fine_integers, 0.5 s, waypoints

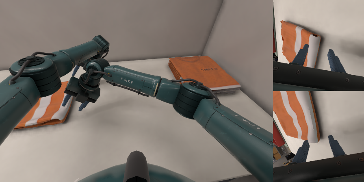R 431 257 868, -10 63 -77, 13 -76 -64, 53. L 623 293 871, -11 64 -76, 12 -75 -65, 53. Base. Head 0 43. Camera 112 0 1246, 73 0 -68, 0 -100 0
43144,25668,86832,-24388,-2079,680,5276,62304,29260,87120,-24299,-1881,770,5274,0,0,0,11,7502

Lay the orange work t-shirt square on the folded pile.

42188,29722,83834,-23523,-1992,846,5576,61464,33078,84085,-24207,-1876,761,5574,-4,28,0,13,7482
